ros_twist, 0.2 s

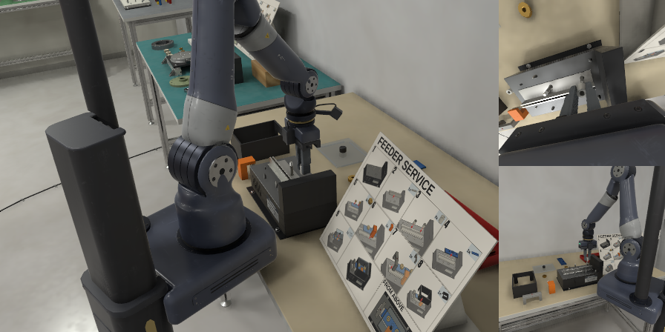R 360 12 993, 0 0 -100, -39 -92 0, 17. Base. Camera -449 -792 1629, 54 69 -48, 75 -66 -10

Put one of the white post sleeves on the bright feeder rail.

twist: {linear: {x: 0.000, y: 0.000, z: -0.022}, angular: {x: 0.00, y: 0.00, z: 0.00}}
gripper: {position: 0.000}
cmd_vel: {linear: {x: 0.000, y: 0.000}, angular: {z: 0.00}}
